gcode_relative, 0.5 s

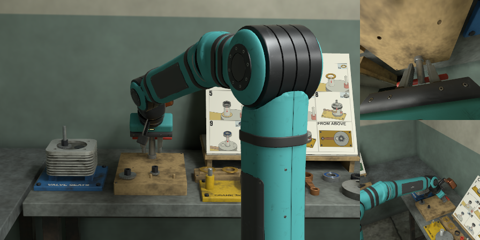R 749 -75 901, 50 -22 -84, 40 91 0, 31. Camera -537 466 1354, 87 -42 -26, -43 -90 2

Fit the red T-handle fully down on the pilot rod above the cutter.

G91 G1 X-0.5 Y0.1 Z-0.4 A0.0 B0.2 C0.0 S0.4
